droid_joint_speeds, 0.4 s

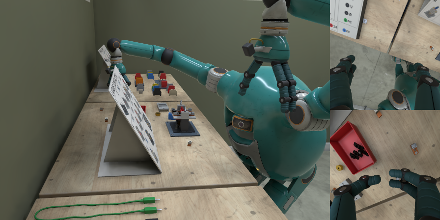R joints 116 98 -75 73 110 -104 55, 500 -500 95, -7 14 -99, 64 -75 -15, 15, tips 0 -17 129, 12 16 131, -12 15 131. L joints 35 140 22 96 -38 104 -59, 374 315 275, 0 0 -100, 0 -100 0, 126, tips 0 75 145, 12 -74 147, -12 -74 147. Torso joints 345. Base. Camera 862 768 443, -42 -85 -32, -90 43 3

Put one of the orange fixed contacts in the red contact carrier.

[0.06, -0.12, -0.30, -0.40, 0.08, -0.13, 1.65, 0.88, 0.000, 0.000, 0.000, 0.000, 0.000, 0.000, 0.000, 0.000, 0.000, 0.00, 0.00, 0.00, 0.00, 0.00, 0.00, 0.00, 0.00, 0.000, 0.000, 0.000, 0.000, 0.000, 0.000, 0.000, 0.000, 0.000, 0.001, 0.000, 0.000, 0.000]
